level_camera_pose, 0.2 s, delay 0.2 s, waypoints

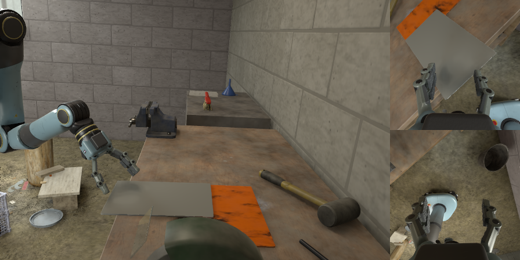R -391 432 337, -2 100 1, -49 0 -87, 104. L -179 398 773, 63 73 -28, -65 29 -70, 80. Camera 433, 2 30 95, 100 -5 0
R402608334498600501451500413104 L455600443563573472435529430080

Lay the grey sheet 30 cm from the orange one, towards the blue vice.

L448605447577554466436569466050
